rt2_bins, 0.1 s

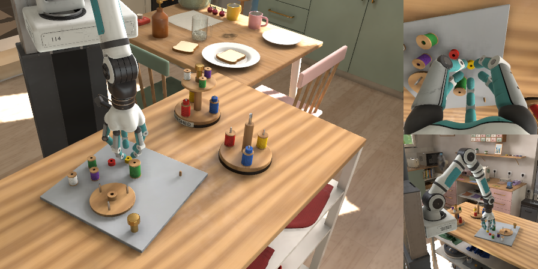R 520 32 54, 0 0 -100, 50 87 0, 32, tips 0 -24 146, 23 -8 146, 14 20 146, -15 19 146, -23 -8 146. Base. Camera 1370 -234 754, -69 41 -59, 48 88 5

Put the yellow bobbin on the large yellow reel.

0 128 128 128 128 128 128 202 128 128 128 128 128 128 128 128 128 128 128 128 128 128 128 128 128 128
